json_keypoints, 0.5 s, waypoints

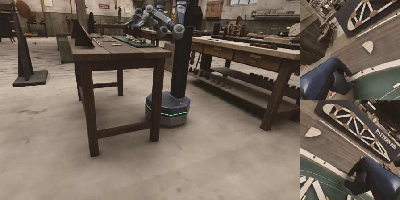R 460 -137 939, 1 0 -100, 99 -16 1, 2, tips 15 34 124, 16 57 125, 7 45 62, -10 42 56, -22 42 51. L 469 169 940, 0 0 -100, -96 -28 0, 2, tips 14 -33 124, 16 -56 126, 6 -45 63, -10 -43 56, -22 -42 51. Base. Camera 1023 1653 1067, -39 -83 -40, -91 41 5
{"right": {"points": [458.9, -136.9, 1059.2, 448.7, -134.8, 939.2, 470.6, -138.3, 939.3], "thumb": [15.4, 34.1, 123.6], "index": [16.0, 57.2, 125.0], "middle": [6.7, 45.4, 62.4], "ring": [-10.5, 42.5, 56.0], "little": [-22.0, 41.8, 51.1]}, "left": {"points": [468.5, 169.1, 1059.6, 457.8, 165.7, 939.6, 479.3, 172.0, 939.6], "thumb": [14.4, -32.9, 124.4], "index": [16.2, -55.8, 125.7], "middle": [6.3, -44.8, 63.2], "ring": [-10.0, -43.1, 55.6], "little": [-22.1, -42.3, 50.6]}, "base": [0.0, 0.0, 0.000]}

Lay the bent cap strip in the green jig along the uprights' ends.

{"right": {"points": [434.3, -240.0, 1058.6, 424.6, -237.8, 938.6, 444.3, -241.2, 938.6], "thumb": [17.0, 53.4, 116.3], "index": [18.8, 38.7, 117.3], "ring": [-10.7, 42.7, 55.7], "little": [-21.4, 41.1, 51.4]}, "left": {"points": [447.3, 66.7, 1058.7, 437.5, 63.6, 938.7, 456.8, 69.1, 938.7], "thumb": [20.4, -54.9, 116.4], "index": [20.0, -35.0, 116.7], "middle": [6.3, -44.7, 63.0], "ring": [-10.2, -43.4, 55.5], "little": [-21.7, -42.3, 50.5]}, "base": [-0.1, 0.1, 0.000]}
